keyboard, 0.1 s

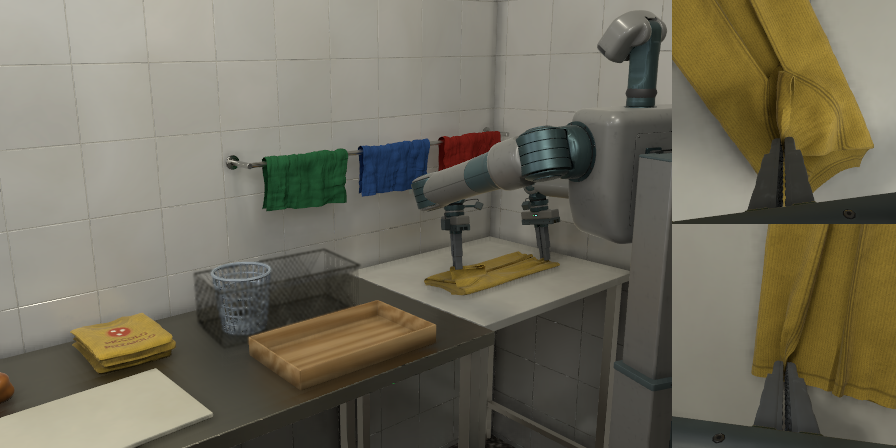R 723 680 2235, 12 98 -17, -58 21 79, 4. L 388 661 2092, 4 98 -20, 24 -20 -95, 4. Base. Camera 710, -1 24 97, 100 2 0

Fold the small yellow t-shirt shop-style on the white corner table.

R> d1 s1 x4 L> f1 z2
